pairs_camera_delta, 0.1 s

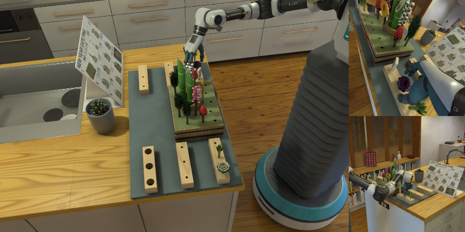R 107 -259 1528, 15 74 65, -72 54 -44, 59, tips 15 10 124, 24 84 126, 6 84 125, -10 40 66, -21 39 59. Base. Camera 1054, -6 -67 -74

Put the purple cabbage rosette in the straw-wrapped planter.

position x=+1 y=+2 z=+2 rotation rx=+0.1 ry=-0.1 rz=+0.0 thumb thumb_x=+0 thumb_y=+0 thumb_z=+0 index index_x=+0 index_y=+0 index_z=+0 middle middle_x=+0 middle_y=+0 middle_z=+0 ring ring_x=+0 ring_y=+0 ring_z=-1 little little_x=+0 little_y=+0 little_z=+0 | base forward=+0 left=+0 turn_left=+0.0
